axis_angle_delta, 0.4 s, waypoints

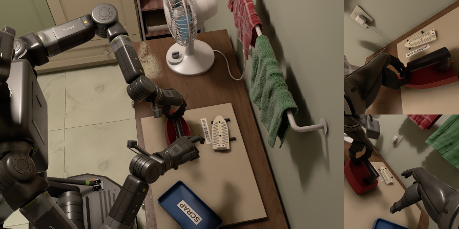R 524 -167 162, 33 20 -92, 79 47 38, 96, tips 15 -12 123, 24 105 124, 6 106 125, -10 40 66, -22 39 60. L 517 53 81, 0 0 -100, -98 -21 0, 20, tips 15 -30 124, 24 -64 126, 6 -65 125, -10 -43 57, -22 -41 52. Camera 422 -836 1343, 6 58 -82, 98 -19 -6

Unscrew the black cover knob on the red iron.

right position: 0.0 0.0 0.0; rotation: -0.87 -0.44 -0.20 0.1; thumb: 0.0 0.0 0.0; index: -0.1 0.0 0.0; middle: 0.0 0.0 0.0; ring: 0.0 0.0 0.0; little: 0.0 0.0 0.0
left position: 0.1 -0.1 0.3; rotation: -0.28 -0.96 -0.01 0.1; gripper: 0.5; thumb: 0.0 -0.6 -0.2; index: -0.1 0.5 -0.2; middle: 0.0 0.3 -0.2; ring: 0.0 0.0 0.0; little: 0.0 -0.1 -0.1
